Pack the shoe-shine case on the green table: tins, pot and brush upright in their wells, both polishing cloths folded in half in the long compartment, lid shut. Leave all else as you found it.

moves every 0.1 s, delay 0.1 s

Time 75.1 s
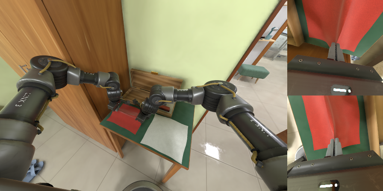C543 R492647349469591529542486590002e572570320 L449648369488597520458514410002e412552332

R512455521513500493500 L510453522514500494500e487474491
R515457530513500493500 L513456531514500494500
R517461535513500493500 L516460535514500494500
R520470540511500494500 L519469540512500494500
R523479545510500495500 L521478545510500495500
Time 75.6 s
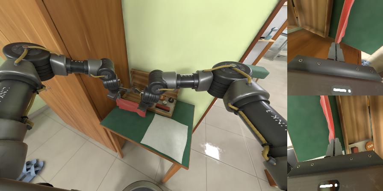C543 R497626362478585548539462584002e570551320 L455626381497591542461537416002e407540328

R525490550508500496500 L523488550508500496500
R526495553508501496500e505497499 L525494553508500497500
R526499553507501496500 L525498553509500497500
R525499550507500496500 L524499551509500497500e535512510
R524503547506500497500 L522502549508500497500
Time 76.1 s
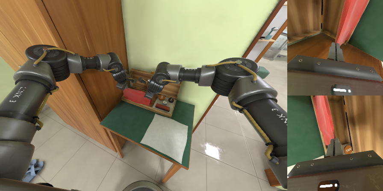C543 R507621384483580558537450579002e573548319 L465622403502585552463549421002e417543332

R523507546506500497500 L522505548506500498500
R523512546505500498500 L521510546505500498500
R521513544505500498500 L520512544505500498500
R519512537504500498500 L517512537505499498500
R515510530504500498500 L514510531505499499500
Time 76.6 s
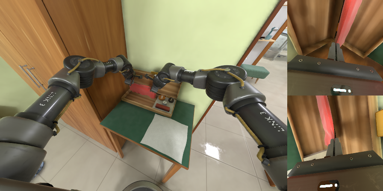C543 R519625408487575565534442574002e571555320 L476626427506580560466558426002e437553335

R513509525 L512508527504500499500
R510507517502501499500 L508504519
R506504509 L505501509502500500500
hold
hold
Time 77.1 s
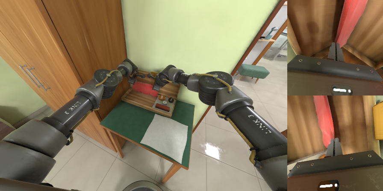C543 R523628417488573568533439572002e565561320 L481629436507578563467561428002e458566333

hold
hold
L500500501
hold
R500502499 L499503499
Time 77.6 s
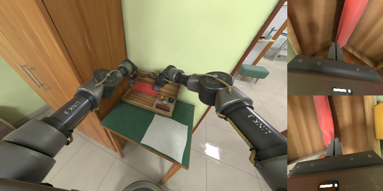C543 R523628417488573568533439572002e565561321 L481629437507577563467561428002e458566333

R499511497 L498511498
R497519493e502507500 L496519495
R495523487 L493523488
R492522482 L490522482
R489522476498500501500 L488521476498500501500
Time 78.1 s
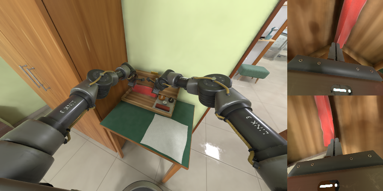C543 R522635414488573568533439572002e566564320 L479636433507577563467561428002e452566334

R488523473495500502500 L487522473495500502500
R489524472493500503500 L487523472493500503500e480498501
R489525472492500503500 L487524473493500504500e484499500
R487525472492500504500 L486524472492500504500e488501501
R486524471491500504500 L485524471491500504500
